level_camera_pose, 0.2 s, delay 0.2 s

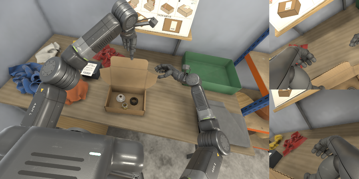R 178 576 520, -88 47 8, 9 0 100, 52, tips 15 13 124, 21 80 125, 4 80 125, -12 81 122, -27 83 109. L 16 421 505, 7 97 -21, -8 -21 -97, 63, tips 15 -8 124, 21 -86 126, 4 -86 126, -12 -86 122, -27 -88 109. Base. Camera 734, 5 83 55, 100 -6 0
R544644380412547508509500600052t500500500i500500500m500500500r500500500l500500500 L504605376507597479492479403063t500500500i500500500m500500500r500500500l500500500 B500500500

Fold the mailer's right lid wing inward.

L504614374507597479492479403051t500493500i500506500m500507500r500507500l500506500
